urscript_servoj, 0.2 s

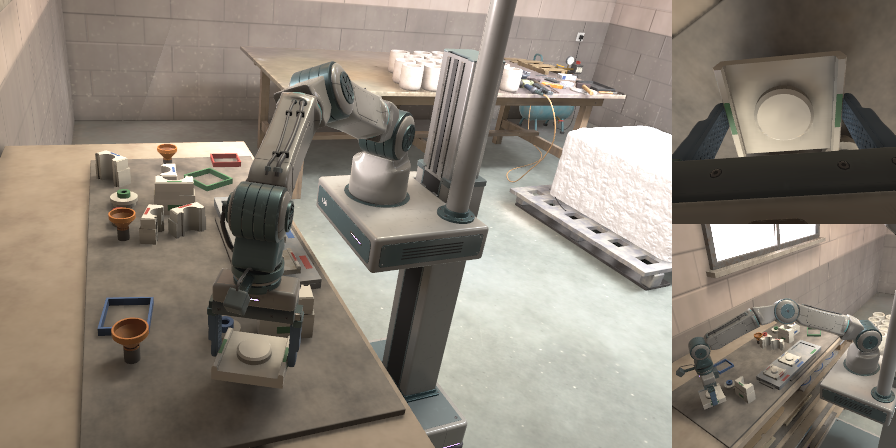R joints -37 62 28 50 -26 73 -3, 514 519 75, 0 1 -100, 89 -46 -1, 100. Torso joints 528. Base. Camera 698 1131 614, -38 -81 -45, -92 38 10
servoj([-0.6539, 1.0772, 0.4933, 0.8775, -0.4457, 1.2674, -0.0531])
rq_move(24)
set_torso([0.528])
set_base([0.000, 0.000, 0.0000])

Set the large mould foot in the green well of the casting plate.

servoj([-0.6186, 0.9787, 0.5076, 0.9466, -0.4254, 1.3007, -0.0755])
rq_move(49)
set_base([0.000, 0.000, -0.0003])
